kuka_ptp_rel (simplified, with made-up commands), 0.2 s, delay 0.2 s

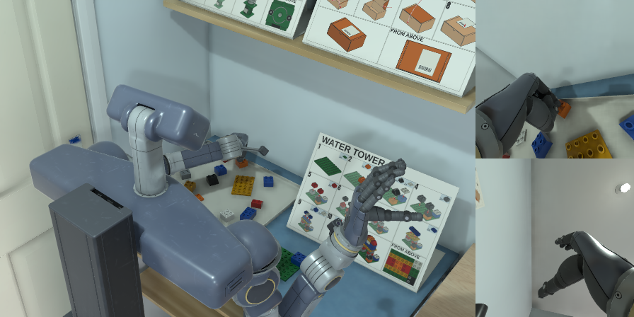R joints 23 20 24 144 33 -13 -50, 294 -415 530, 53 -74 42, -13 41 90, 96, tips 15 -12 123, 21 106 124, 4 106 125, -13 107 122, -28 104 102. L joints 36 61 -74 61 5 -59 69, 714 329 42, 29 18 -94, -80 -49 -34, 0, tips 21 -44 80, 17 -48 125, 6 -44 74, -10 -40 66, -22 -39 59. Torso joints 544. Base. Camera -584 -744 1229, 62 53 -58, 65 -76 1

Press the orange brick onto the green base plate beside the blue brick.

R: PTP_REL {A1 -0.11, A2 0.09, A3 0.03, A4 -0.03, A5 -0.12, A6 -0.05, A7 0.01}
L: PTP_REL {A1 0.81, A2 -0.05, A3 -1.71, A4 2.02, A5 0.04, A6 -1.24, A7 1.38}
